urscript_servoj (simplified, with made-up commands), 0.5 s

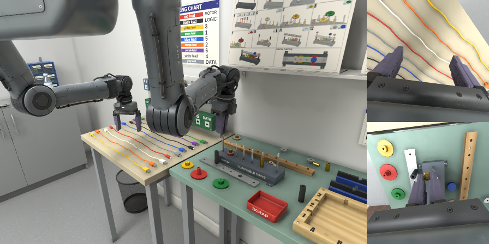R joints 1 -2 11 99 31 -99 77, 427 -323 914, 6 11 -99, 89 -46 0, 12. L joints 11 -4 -17 80 2 -92 16, 481 108 876, 0 0 -100, 0 100 0, 94. Torso joints 588. Base. Camera -409 -407 1261, 90 25 -35, 25 -97 -5
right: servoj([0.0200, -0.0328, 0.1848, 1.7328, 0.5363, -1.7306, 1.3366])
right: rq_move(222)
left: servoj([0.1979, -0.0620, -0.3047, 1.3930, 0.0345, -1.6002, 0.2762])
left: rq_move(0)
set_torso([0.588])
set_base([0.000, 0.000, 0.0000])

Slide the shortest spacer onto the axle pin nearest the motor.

right: servoj([0.0216, -0.0516, 0.3945, 1.7036, 0.5265, -1.7007, 1.2148])
right: rq_move(255)
set_base([0.000, 0.000, -0.0001])
